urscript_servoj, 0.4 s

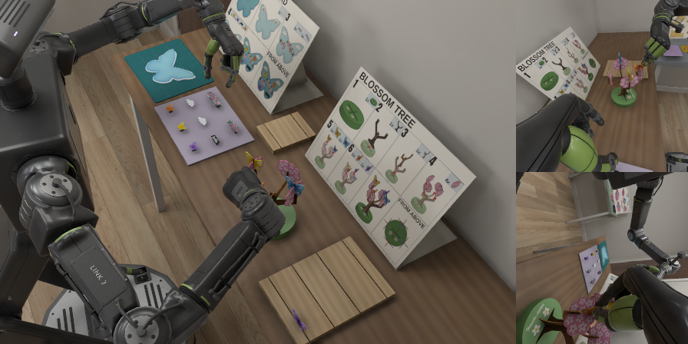R joints 64 71 -61 108 131 -61 -107, 435 -203 190, 48 41 -78, -50 85 13, 0, tips 15 42 125, 16 54 126, 6 45 65, -10 42 58, -22 41 52. L joints 67 42 -42 94 101 -87 8, 463 134 253, -37 -29 -88, -65 76 3, 29, tips 15 -17 124, 15 -77 126, 6 -43 74, -10 -40 66, -21 -39 59. Torso joints 443. Base. Camera 207 -916 1144, 21 62 -76, 94 -33 0
servoj([1.1185, 1.2443, -1.0700, 1.8866, 2.2837, -1.0704, -1.8749]) # right
rq_move(255) # right
set_thumb([0.015, 0.042, 0.125]) # right
set_index([0.016, 0.054, 0.126]) # right
set_middle([0.006, 0.045, 0.065]) # right
set_ring([-0.010, 0.042, 0.058]) # right
set_little([-0.022, 0.041, 0.052]) # right
servoj([1.1724, 0.7417, -0.7244, 1.6464, 1.7607, -1.5270, 0.1395]) # left
rq_move(179) # left
set_thumb([0.015, -0.017, 0.124]) # left
set_index([0.015, -0.077, 0.126]) # left
set_middle([0.006, -0.043, 0.074]) # left
set_ring([-0.010, -0.040, 0.066]) # left
set_little([-0.021, -0.039, 0.059]) # left
set_torso([0.443])
set_base([0.000, 0.000, 0.0000])

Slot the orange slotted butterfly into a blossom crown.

servoj([1.1140, 1.2442, -1.0712, 1.8860, 2.2816, -1.0671, -1.8796]) # right
set_thumb([0.016, 0.050, 0.122]) # right
set_index([0.017, 0.046, 0.123]) # right
set_little([-0.021, 0.041, 0.052]) # right
rq_move(178) # left
